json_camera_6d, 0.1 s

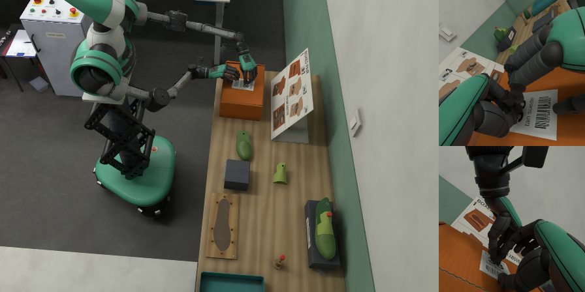R 80 -357 1909, 80 41 43, 58 -39 -71, 43, tips 14 15 125, 21 73 125, 4 73 125, -13 74 122, -28 76 109. L 141 -341 1927, 7 75 65, -36 -59 72, 0, tips 13 -44 121, 24 -50 126, 3 -53 126, -13 -51 121, -27 -53 109. Base. Camera 1513, 4 -57 -82
{"right": {"position": [0.080, -0.357, 1.909], "rotation": [0.125, -0.820, 0.558, 0.583, -0.394, -0.711], "gripper": 0.043, "thumb": [0.014, 0.015, 0.125], "index": [0.021, 0.073, 0.125], "middle": [0.004, 0.073, 0.125], "ring": [-0.013, 0.074, 0.122], "little": [-0.028, 0.076, 0.109]}, "left": {"position": [0.141, -0.341, 1.927], "rotation": [-0.931, 0.284, -0.229, -0.359, -0.594, 0.720], "gripper": 0.000, "thumb": [0.013, -0.044, 0.121], "index": [0.024, -0.050, 0.126], "middle": [0.003, -0.053, 0.126], "ring": [-0.013, -0.051, 0.121], "little": [-0.027, -0.053, 0.109]}, "base": [0.000, 0.000, 0.000]}

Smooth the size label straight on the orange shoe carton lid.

{"right": {"position": [0.075, -0.358, 1.909], "rotation": [0.125, -0.820, 0.559, 0.582, -0.395, -0.711], "gripper": 0.040, "thumb": [0.014, 0.017, 0.125], "index": [0.021, 0.073, 0.125], "middle": [0.003, 0.073, 0.125], "ring": [-0.013, 0.074, 0.122], "little": [-0.027, 0.076, 0.109]}, "left": {"position": [0.140, -0.339, 1.934], "rotation": [-0.930, 0.281, -0.236, -0.363, -0.600, 0.713], "gripper": 0.000, "thumb": [0.015, -0.052, 0.117], "index": [0.024, -0.045, 0.124], "middle": [0.004, -0.048, 0.124], "ring": [-0.013, -0.051, 0.121], "little": [-0.027, -0.053, 0.109]}, "base": [0.000, 0.000, 0.000]}
